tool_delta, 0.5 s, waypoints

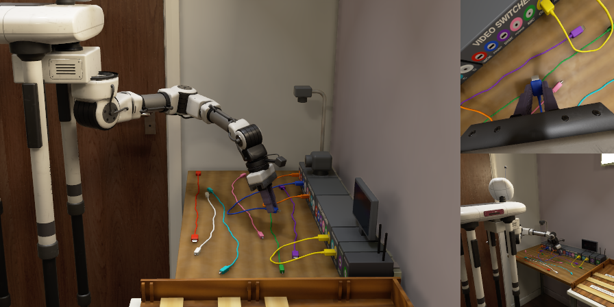R 131 646 1623, 32 94 -14, -40 0 -92, 20. Base. Camera 728, 0 28 96, 100 -1 0

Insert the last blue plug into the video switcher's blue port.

R548445527515500461480
